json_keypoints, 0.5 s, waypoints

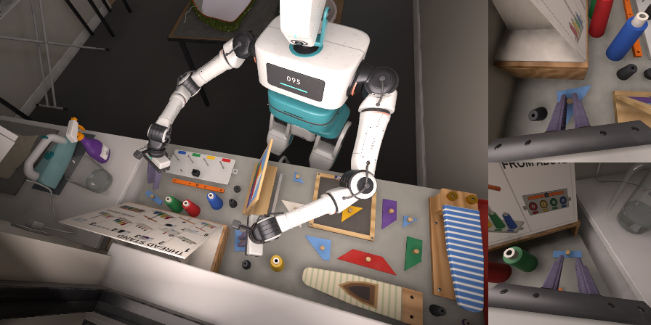R 632 -401 79, 56 -12 -82, -21 -98 0, 30. L 636 42 26, 22 -40 -89, -88 -47 -1, 14. Base. Camera 707 268 1013, -32 -35 -88, -53 84 -14
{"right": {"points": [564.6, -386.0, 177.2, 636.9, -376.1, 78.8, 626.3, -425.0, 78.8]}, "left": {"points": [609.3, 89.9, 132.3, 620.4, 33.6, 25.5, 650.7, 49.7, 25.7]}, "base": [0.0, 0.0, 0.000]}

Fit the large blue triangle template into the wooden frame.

{"left": {"points": [609.3, 93.8, 163.0, 621.1, 43.2, 54.0, 645.3, 56.0, 54.1]}, "base": [-0.1, 0.0, 0.000]}
